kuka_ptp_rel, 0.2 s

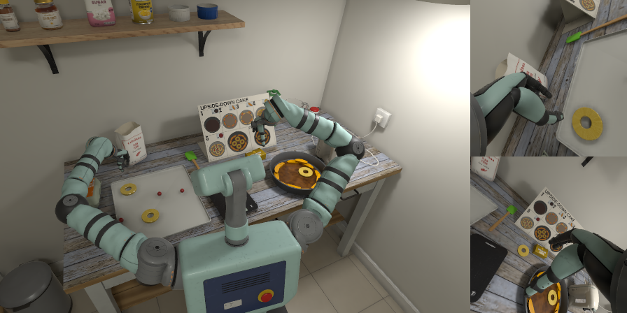R joints 137 81 -76 109 -118 113 -158, 470 -197 342, 0 0 -100, 100 0 0, 81, tips 13 -10 103, 18 89 104, 3 90 105. L joints 98 76 -76 71 126 -67 7, 662 347 135, 0 -1 -100, -89 45 0, 20, tips 13 -17 105, 13 -62 105, 5 -37 62. Torso joints 167. Base. Camera -374 156 964, 75 -23 -62, -27 -96 4

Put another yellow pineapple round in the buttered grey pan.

R: PTP_REL {A1 0.03, A2 -0.16, A3 -0.02, A4 -0.07, A5 -0.05, A6 0.04, A7 0.05}
L: PTP_REL {A1 -0.85, A2 -0.15, A3 0.09, A4 0.01, A5 -0.36, A6 0.90, A7 -0.51}
L: GRIP(19.8)
